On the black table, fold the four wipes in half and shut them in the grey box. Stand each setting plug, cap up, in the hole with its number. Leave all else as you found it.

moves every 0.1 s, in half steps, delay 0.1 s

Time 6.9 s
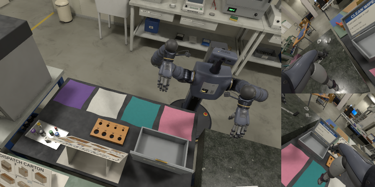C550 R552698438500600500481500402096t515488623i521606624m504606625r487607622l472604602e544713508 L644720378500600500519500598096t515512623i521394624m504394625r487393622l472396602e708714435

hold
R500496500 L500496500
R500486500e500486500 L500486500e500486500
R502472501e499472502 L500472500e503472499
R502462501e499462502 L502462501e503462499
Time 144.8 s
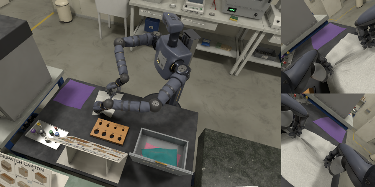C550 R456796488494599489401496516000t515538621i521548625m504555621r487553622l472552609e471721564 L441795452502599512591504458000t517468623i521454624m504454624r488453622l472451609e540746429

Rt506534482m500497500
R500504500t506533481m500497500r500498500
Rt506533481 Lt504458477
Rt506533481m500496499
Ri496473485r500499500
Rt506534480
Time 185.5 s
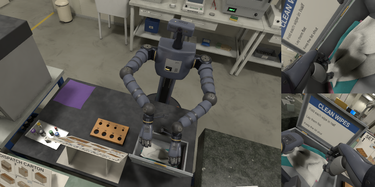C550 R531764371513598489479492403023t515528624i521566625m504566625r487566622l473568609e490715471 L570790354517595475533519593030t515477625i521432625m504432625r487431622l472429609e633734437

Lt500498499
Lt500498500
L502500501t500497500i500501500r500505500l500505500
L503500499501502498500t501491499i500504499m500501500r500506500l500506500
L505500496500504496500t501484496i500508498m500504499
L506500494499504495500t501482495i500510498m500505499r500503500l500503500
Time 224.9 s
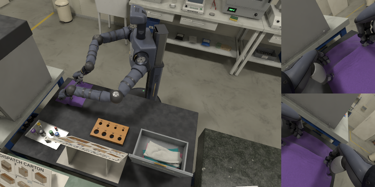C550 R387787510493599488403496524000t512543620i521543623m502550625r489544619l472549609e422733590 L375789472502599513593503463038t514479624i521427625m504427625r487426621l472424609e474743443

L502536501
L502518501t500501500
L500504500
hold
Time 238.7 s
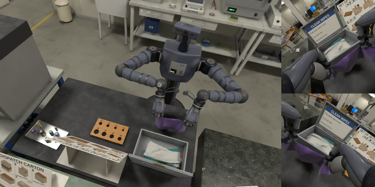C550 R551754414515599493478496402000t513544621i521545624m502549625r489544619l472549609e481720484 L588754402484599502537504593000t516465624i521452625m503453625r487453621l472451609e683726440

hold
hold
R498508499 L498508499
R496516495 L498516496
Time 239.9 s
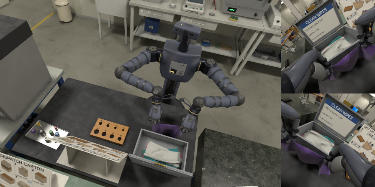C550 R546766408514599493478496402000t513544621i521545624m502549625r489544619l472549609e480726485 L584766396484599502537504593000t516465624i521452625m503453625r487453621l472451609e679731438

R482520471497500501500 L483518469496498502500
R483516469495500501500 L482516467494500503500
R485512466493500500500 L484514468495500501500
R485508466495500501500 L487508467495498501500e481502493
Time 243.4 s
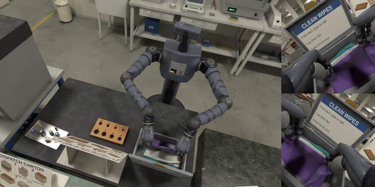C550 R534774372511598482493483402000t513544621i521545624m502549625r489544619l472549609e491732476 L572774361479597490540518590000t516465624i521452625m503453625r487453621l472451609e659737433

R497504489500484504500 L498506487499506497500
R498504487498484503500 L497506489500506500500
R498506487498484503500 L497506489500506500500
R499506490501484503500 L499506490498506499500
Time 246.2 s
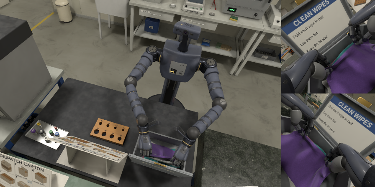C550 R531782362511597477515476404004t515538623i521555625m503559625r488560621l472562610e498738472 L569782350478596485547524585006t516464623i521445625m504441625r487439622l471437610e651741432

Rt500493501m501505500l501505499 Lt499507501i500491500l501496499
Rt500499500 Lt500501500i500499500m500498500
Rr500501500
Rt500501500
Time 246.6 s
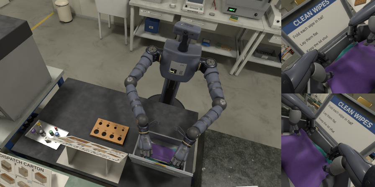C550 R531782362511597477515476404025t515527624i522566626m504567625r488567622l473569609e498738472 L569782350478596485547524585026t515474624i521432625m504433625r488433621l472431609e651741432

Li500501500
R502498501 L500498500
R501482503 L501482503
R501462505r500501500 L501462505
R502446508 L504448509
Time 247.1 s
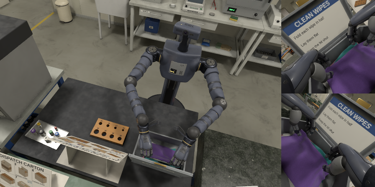C550 R531780362511597477515476404024t515527625i522566626m504567625r488567622l473569609e497738472 L569780351478596485547524585024t515473624i521434625m504434625r488433621l472431609e651740432

R504440514498502499500t500499500i499501500m500501500l500501500 L504440514t500501500i500499500m500499500r500499500l500499500
R503440518497506498500 L506438517496498502500
R503444523497510498500t500498500i500502500r500501500l500502500 L508442521495494504500t500502500i500498500m500498500r500499500l500498500e532472500
R504446528493516496500i500501500m500501500 L510446527494492506500i500499500
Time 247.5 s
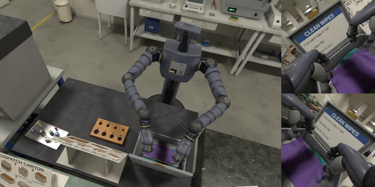C550 R531767365511596475512474404026t515526625i521567626m504567625r488568622l473570609e493732474 L570767354476596483546526585026t515474624i521433625m504433625r488432621l472430609e655735432

R506448534490520494500i500501500m500501500r500502500 L512448530493490505500i500499500r500499500
R506452538488526493500i500501500m500501500 L515454534492488507500i500499500m500499500l500499500
R506458541486530492500t500499500m500501500l500501500 L514456536489488510500t500501500r500499500
R507464536486528492500 L514464536489488510500
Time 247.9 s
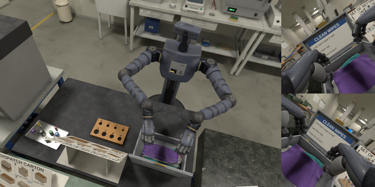C550 R533756372510593465494466406028t515525625i521569626m504568625r488570622l473571609e486727479 L573756360473593475537534587029t515475624i521431625m504431625r487431621l472429609e663731433

R505474531490524494500 L512474530490488508500
R503486518493514496500 L506488517
hold
L498502499500500500500
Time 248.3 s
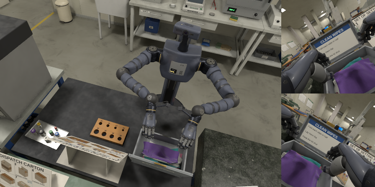C550 R533751378508590457479459411030t515524625i521569626m504569625r488570622l473572609e483727482 L575751365471590468529540587030t514476624i521431625m504431625r487431621l472429609e669732434

hold
R502500501
hold
hold
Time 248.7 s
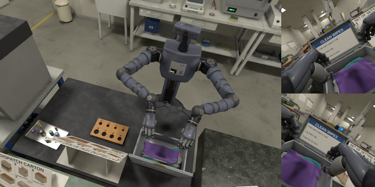C550 R533751377508590457480460411030t515524625i521569626m504569625r488570622l473572609e483727482 L574751365471590468529540587030t514476624i521431625m504431625r487431621l472429609e669732434

R500496500 L500496500
R500486500e500486500 L500484500e500480500
R500468500e501470498 L502468501e500464500
R501454503e500454500 L501454503e502452501
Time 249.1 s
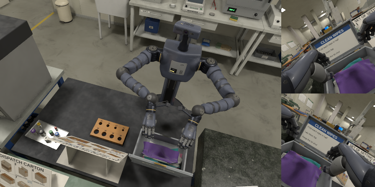C550 R533749377508590458480460411030t515524625i521569626m504569625r488570622l473572609e483726482 L574749365471590468529540587030t514476624i521431625m504431625r487431621l472429609e669730434

R501448503e500448500 L501450503e500450500
R500444500e500448500 L500444500e498448499
R500448500e501452498 L500446500e498450499
R500454500e500456500 L500454500e500454500
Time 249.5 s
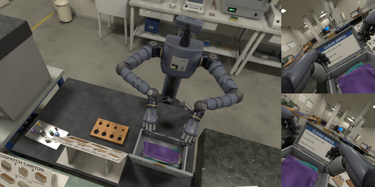C550 R533737378508590457480460411030t515524625i521569626m504569625r488570622l473572609e483715482 L574737365471590468529540587030t514476624i521431625m504431625r487431621l472429609e669720434

R500466500e500462500 L500466500e500460500
R500484500e500478500 L500484500
hold
hold
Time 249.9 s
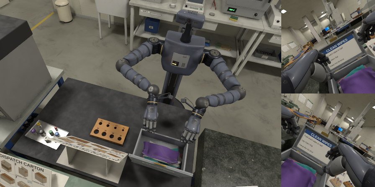C550 R534731378508590457480460411030t515524625i521569626m504569625r488570622l473572609e483707482 L574731365471590468530540587030t514476624i521431625m504431625r487431621l472429609e669711434

hold
hold
hold
L502498501
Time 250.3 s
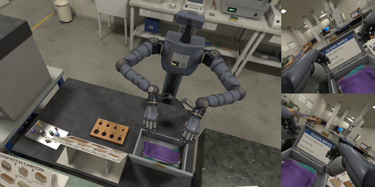C550 R533731378508590457480460411030t515524625i521569626m504569625r488570622l473572609e483707482 L574731365471590468529540587030t514476624i521431625m504431625r487431621l472429609e669712434

L504498500 B500500499
R496500502 B500500497
R494498503500502500500 L503500499 B500500496
R494498503 L504500500 B500500495
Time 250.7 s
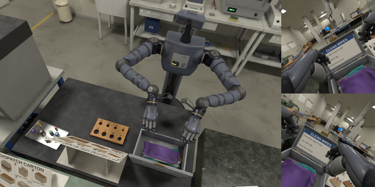C550 R532731378507590457479460411030t515524625i521569626m504569625r488570622l473572609e482707483 L574731365470590468530540586030t514476624i521431625m504431625r487431621l472429609e669712434

R494500503 L507500500500498500500 B500500494
R495500501 L513500498 B500500493
R495500501 L515500497500498500500 B500500492
R494500503500502500500 L517500498500496500500 B500500491
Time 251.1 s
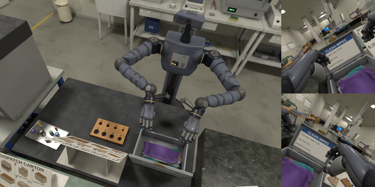C550 R528731380507590457477460411030t515524625i521569626m504569625r488570622l473572609e480707485 L573731365470590468531540586030t514476624i521431625m504431625r487431621l472429609e669712433

R495500504 L519500499 B500500490
R495500504 L522498499500496500500 B500500489
R495498501 L524498498500496500500 B500500488
R495498501500502500500 L525500496500496500500 B500500487
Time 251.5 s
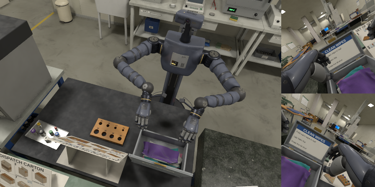C550 R521731383505590457473460412030t515524625i521569626m504569625r488570622l473572609e478707489 L572731366470590468531540586030t514476624i521431625m504431625r487431621l472429609e668712432

R496498502 L528500496500496500500 B500500487
R496500502 L533500496500494500500 B500500486
R496500502 L534500497500494500500 B500500484
R495500504 L537498496501494498500 B500500483
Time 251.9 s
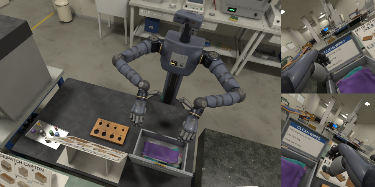C550 R514731386503590457469460414030t515524625i521569626m504569625r488570622l473572609e475707495 L571731366470590469531540586030t514476624i521431625m504431625r487431621l472429609e668712431

R495500504 L537498496501494498500 B500500483
R496500502500502500500 L541498494500494500500e529496510 B500500482
R496500502 L543500493500494500500e531496511 B500500481
L545500494500492500500e531498511 B500500481
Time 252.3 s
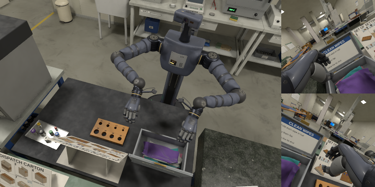C550 R504731392500590457463460416030t515524625i521569626m504569625r488570622l473572609e472707502 L570731366470590469532540586030t514476624i521431625m504431625r487431621l472429609e668712429

R496500502 L547502495500492500500e532500512 B500500480
R496498502 L549500496500492500500e534498513 B500500479
R496498502 L550498494500492500500e534496513 B500500479
R498500503 L551500493500492500500e536498514 B500500479
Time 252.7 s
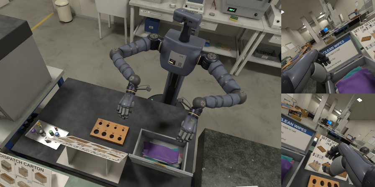C550 R494731398497590457458460419030t515524625i521569626m504569625r488570622l473572609e470707510 L569731366470590469532540586030t514476624i521431625m504431625r487431621l472429609e668712427

R498498503 L553500492500492500500e539498516 B500500478
R496498502500502500500 L555498493500492500500 B500500477
R496500502 L554500495500492500500 B500500476
L555500493500490500500 B500500476
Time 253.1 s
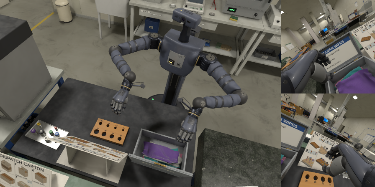C550 R483731406494590457452460422030t515524625i521569626m504569625r488570622l473572609e467707520 L569731366469590469533540585030t514476624i521431625m504431625r487431621l472429609e668711426

R499500502 L558500492500490500500 B500500476
L561500491501490498500 B500500476
L561500494501490498500 B500500476
R499500502 L560498493500490500500 B500500476
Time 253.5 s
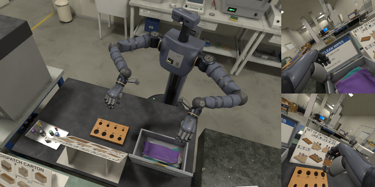C550 R473731415491590458446460426030t515524625i521569626m504569625r488570622l473572609e466707530 L568731366470590469533540586030t514476624i521431625m504431625r487431621l472429609e668711424

L561500491500490500500 B500500475
L561500491500490500500 B500500475
L560500493500492500500 B500500475
L562500492500490500500 B500500475
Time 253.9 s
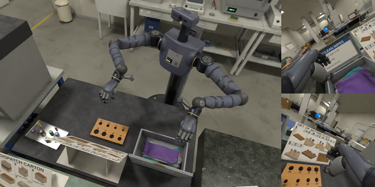C550 R463731425488590459441460430030t515524625i521569626m504569625r488570622l473572609e465707540 L568731366470590469532540586030t514476624i521431625m504431625r487431621l472429609e668711424

L562500492500490500500 B500500475
L562500492500490500500 B500500476
L562500492500490500500 B500500476
L562500492501490498500 B500500476
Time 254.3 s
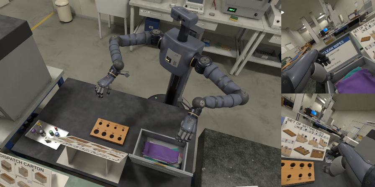C550 R455731436484590460436460435030t515524625i521569626m504569625r488570622l473572609e465707550 L568731366469590469532541585030t514476624i521431625m504431625r487431621l472429609e669710424

L561498491501490498500 B500500476
L559498490500490500500 B500500476
R501500498 L559500490500490500500 B500500477
L560500493500490500500 B500500477
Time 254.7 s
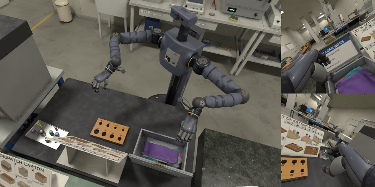C550 R447731447481590461431460440030t515524625i521569626m504569625r488570622l473572609e465707560 L569731366470590469532540586030t514476624i521431625m504431625r487431621l472429609e669708424

R501498498 L560500493500490500500 B500500478
R501498498 L558500492500492500500 B500500478
L555500493500492500500 B500500479
R501500498 L554500495500492500500 B500500479
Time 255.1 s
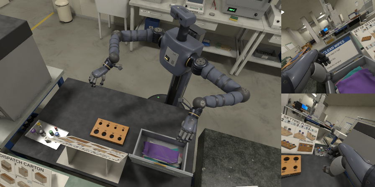C550 R441731456479590462427460445030t515524625i521569626m504569625r488570622l473572609e467707568 L569731366470590469532540586030t514476624i521431625m504431625r487431621l472429609e669705426

R501500498 L552500494500492500500e533500526 B500500480
R504500498 L552500494500492500500e529498529 B500500480
R504500498500498500500 L551498493500492500500e532496528 B500500481
R502500497 L550500494501492498500e526492527 B500500482
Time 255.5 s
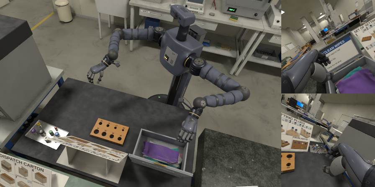C550 R436731466477590464424460449030t515524625i521569626m504569625r488570622l473572609e468707576 L570731366470590469532540586030t514476624i521431625m504431625r487431621l472429609e669704428

L547500495500492500500e526492527 B500500483
R502500497 L547502495500492500500e526496527 B500500483
R502498497 L545498494500492500500 B500500484
R503500495 L542498495500494500500 B500500485
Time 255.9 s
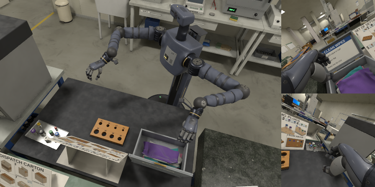C550 R432731474475590465422460453030t515524625i521569626m504569625r488570622l473572609e470707582 L571731366470590469531540586030t514476624i521431625m504431625r487431621l472429609e669703430

R503500495500498500500 L540500495500494500500 B500500486
R503500495 L537502496500494500500 B500500487
R500500496 L534500497501494498500 B500500488
R501500494 L533500496501494498500 B500500489
